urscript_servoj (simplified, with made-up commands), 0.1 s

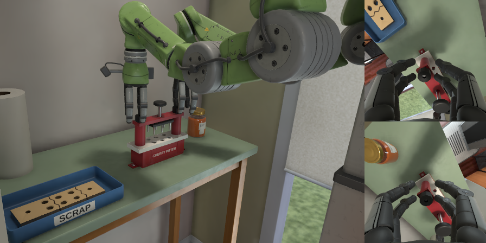R joints -25 -15 69 60 119 149 -4, 451 -29 962, 0 0 -100, -84 54 0, 39, tips 18 -28 146, 18 28 147, -18 28 147, -18 -28 147. L joints -8 -24 82 51 126 141 -79, 472 145 963, 0 0 -100, 84 -54 0, 39, tips 18 28 147, 18 -28 147, -18 -28 147, -18 28 147. Torso joints 773. Base. Camera -201 660 1246, 65 -68 -33, -71 -70 6
right: servoj([-0.4291, -0.2703, 1.2082, 1.0385, 2.0696, 2.6086, -0.0712])
right: rq_move(176)
right: set_thumb([0.018, -0.028, 0.146])
right: set_index([0.018, 0.028, 0.147])
right: set_middle([-0.018, 0.028, 0.147])
right: set_ring([-0.018, -0.028, 0.147])
left: servoj([-0.1343, -0.4169, 1.4375, 0.8871, 2.1918, 2.4527, -1.3863])
left: rq_move(175)
left: set_thumb([0.018, 0.028, 0.147])
left: set_index([0.018, -0.028, 0.147])
left: set_middle([-0.018, -0.028, 0.147])
left: set_ring([-0.018, 0.028, 0.147])
set_torso([0.773])
set_base([0.000, 0.000, 0.0000])

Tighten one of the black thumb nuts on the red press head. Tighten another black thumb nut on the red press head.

right: servoj([-0.4274, -0.2745, 1.2242, 1.0315, 2.0605, 2.6200, -0.0820])
right: set_ring([-0.018, -0.027, 0.147])
left: servoj([-0.1325, -0.4210, 1.4495, 0.8837, 2.1851, 2.4617, -1.3947])
left: rq_move(176)
left: set_thumb([0.019, 0.027, 0.147])
